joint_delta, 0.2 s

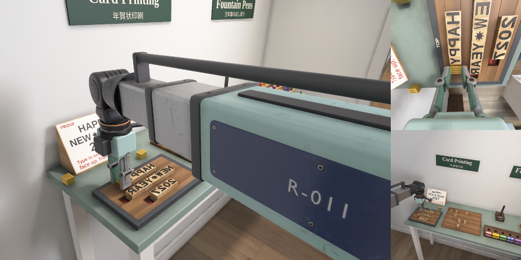R joints 57 84 84 84 0 -83 79, 395 -522 38, 0 0 -100, -71 71 0, 23. Torso joints 665. Base. Camera 294 6 434, -12 -89 -44, -99 11 5

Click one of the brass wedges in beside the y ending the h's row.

R500496500500500503500477 B500500500
